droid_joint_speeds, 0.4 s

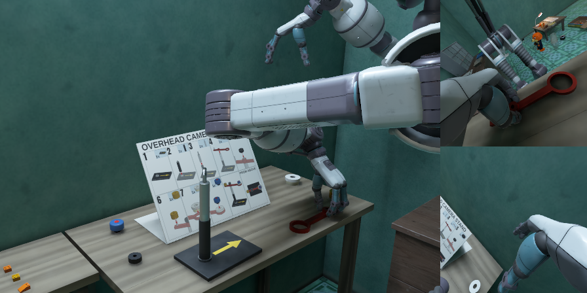R joints 81 72 -25 124 -106 96 -140, 592 -382 468, 0 0 -100, 100 0 0, 119, tips 21 -14 152, 34 130 154, 9 130 155. L joints 101 -1 -110 98 112 -79 -103, 351 -191 24, 0 0 -100, 95 -31 0, 23, tips 21 -34 154, 34 -76 155, 9 -77 155. Torso joints 477. Camera 33 1043 627, 48 -82 -31, -86 -51 1

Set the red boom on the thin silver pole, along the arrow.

[0.00, 0.00, 0.00, 0.00, 0.00, 0.00, 0.00, 0.00, 0.000, 0.000, 0.000, 0.000, 0.000, 0.000, 0.000, 0.000, 0.000, 0.01, 0.02, 0.02, 0.03, 0.01, 0.00, 0.03, 0.97, 0.008, -0.082, -0.030, -0.007, 0.038, -0.015, -0.002, 0.035, -0.017, 0.000]
